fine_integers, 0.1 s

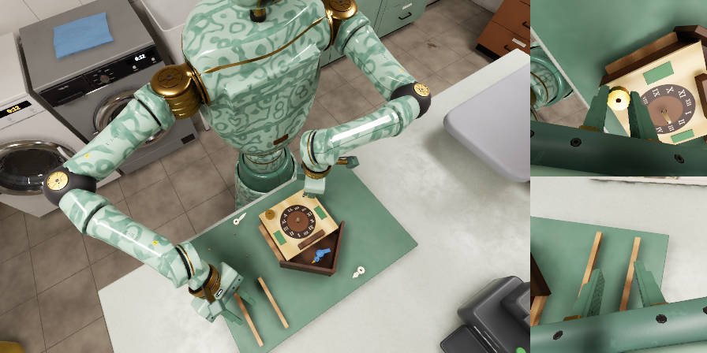R 547 -357 96, 60 25 -76, 39 -92 0, 39. L 382 -43 115, 0 0 -100, 76 -65 0, 25. Base. Camera 616 -284 808, -43 19 -88, 52 85 -7
54683,-35744,9616,-27698,-5713,-10215,3913,38180,-4255,11517,-28456,-13219,-40,2502,0,0,0

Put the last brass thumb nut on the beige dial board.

54683,-35720,9653,-27691,-5716,-10224,3913,37506,-5918,11316,-27419,-15307,-15,0,24,19,-1
